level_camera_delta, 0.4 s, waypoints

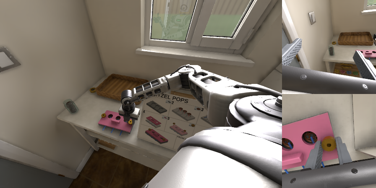R -65 524 323, 0 100 0, 95 0 -31, 28. L -518 155 -91, 6 7 100, 93 35 -8, 110. Base. Head -36 42. Camera 579, 0 67 74, 100 0 0

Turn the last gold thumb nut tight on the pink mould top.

R500500501500505500492 L500500500 B500500500
